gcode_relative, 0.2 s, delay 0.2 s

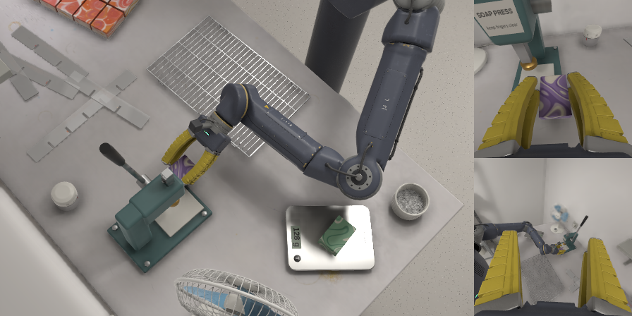R 406 -120 647, 31 91 -28, 95 -31 3, 110. L 692 223 81, 87 18 -45, 20 -98 1, 53. Camera 899 764 1488, -23 -32 -92, -85 52 3

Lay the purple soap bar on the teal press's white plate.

T2 G91 G1 X-1.8 Y7.8 Z-0.1 A0.0 B0.0 C0.0 S43.0
